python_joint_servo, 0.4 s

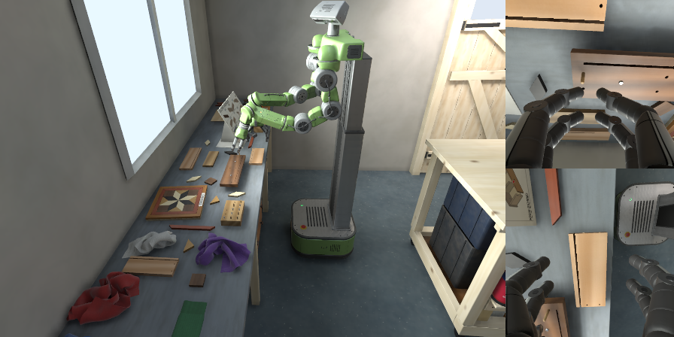R joints -34 -8 81 29 46 -127 -100, 457 62 923, -1 3 -100, -100 2 1, 104, tips 19 -60 147, 18 60 147, -18 60 147, -18 -60 147. L joints 0 -16 65 62 35 -109 -55, 574 200 922, 36 0 -93, 0 100 0, 16, tips 18 16 146, 18 -16 147, -18 -16 146, -18 16 146. Torso joints 742. Base. Camera 284 1769 1729, 11 -85 -51, -99 -10 -5
right.servo_j([-0.591, -0.140, 1.420, 0.498, 0.810, -2.211, -1.741])
right.gripper.move(0.104)
right.move_thumb(0.019, -0.060, 0.147)
right.move_index(0.018, 0.060, 0.147)
right.move_middle(-0.018, 0.060, 0.147)
right.move_ring(-0.018, -0.060, 0.147)
left.servo_j([0.004, -0.283, 1.129, 1.088, 0.610, -1.901, -0.959])
left.gripper.move(0.016)
left.move_thumb(0.018, 0.016, 0.146)
left.move_index(0.018, -0.016, 0.147)
left.move_middle(-0.018, -0.016, 0.146)
left.move_ring(-0.018, 0.016, 0.146)
torso.move(0.742)
base.move(0.000, 0.000, 0.000)

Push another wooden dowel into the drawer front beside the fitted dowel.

right.servo_j([-0.591, -0.141, 1.421, 0.498, 0.810, -2.211, -1.741])
right.move_thumb(0.019, -0.060, 0.146)
left.servo_j([0.203, -0.136, 1.169, 0.919, 0.653, -2.061, -0.873])
left.move_index(0.018, -0.016, 0.146)
left.move_ring(-0.018, 0.015, 0.146)
